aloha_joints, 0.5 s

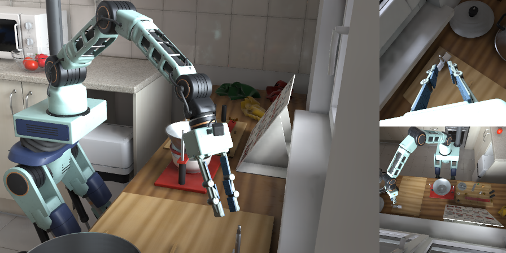R joints 31 51 -4 66 -1 34 9, 663 -435 154, 38 -33 -86, -65 -76 0, 32. Torso joints 344. Base. Camera 786 -1311 663, -22 91 -34, 97 25 3
[0.537, 0.884, -0.073, 1.151, -0.026, 0.586, 0.153, 0.23, 0.344, 0.000, 0.000, 0.000]

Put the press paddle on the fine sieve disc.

[0.544, 0.985, -0.069, 1.049, -0.019, 0.580, 0.153, 0.23, 0.344, 0.000, 0.000, 0.000]
